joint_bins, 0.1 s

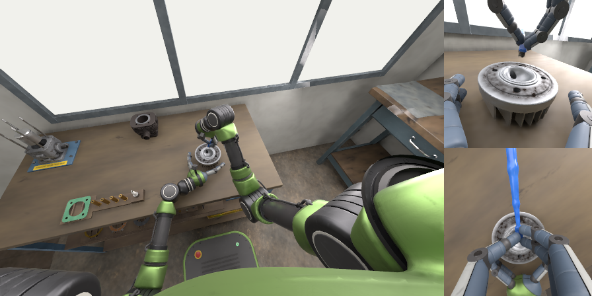R joints -17 19 115 21 -97 143, 561 -53 103, 13 -8 -99, -50 -87 0, 0, tips 0 -5 142, 12 10 146, -12 10 146. L joints -15 -14 108 78 -56 16, 515 -26 31, 85 -49 -17, -50 -87 0, 126, tips 0 89 136, 12 -88 138, -12 -88 137. Torso joints 515. Base. Camera 104 -15 709, 56 -12 -82, -22 -98 0

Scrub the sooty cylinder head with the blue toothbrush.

128 128 128 128 128 128 0 128 128 128 128 128 128 128 128 128 127 131 125 128 129 128 255 128 128 128 128 128 128 128 128 128 128 128 128 128
